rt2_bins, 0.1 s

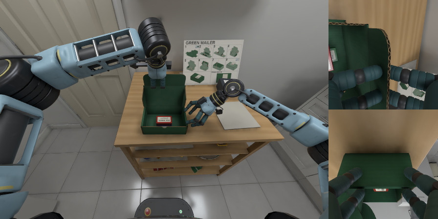R 477 -127 75, 0 63 -78, -100 0 -1, 60, tips 19 -38 131, 19 38 131, -19 38 131, -19 -38 131. L 565 24 236, 57 0 -82, 82 0 57, 0, tips 19 7 108, 19 -9 107, -19 -9 107, -19 7 108. Base. Head 0 47. Camera 131 -1 501, 68 0 -73, 0 -100 0

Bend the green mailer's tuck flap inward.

0 128 128 128 128 128 128 117 128 128 128 128 128 128 128 128 128 128 128 128 123 128 127 128 118 128 255 128 128 128 128 128 128 128 128 128 128 128 128 128 128 128 128 128
